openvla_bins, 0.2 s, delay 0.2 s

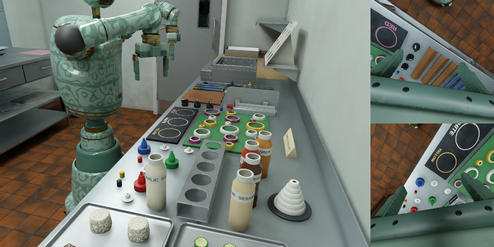R -129 -186 1056, -3 92 39, 83 -20 53, 110. L -74 -363 1473, -2 92 39, -10 -39 91, 110. Base. Camera 1387, 2 -92 -39

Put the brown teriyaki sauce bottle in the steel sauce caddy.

128 128 128 128 128 128 255 128 128 128 128 128 128 255 136 86 126
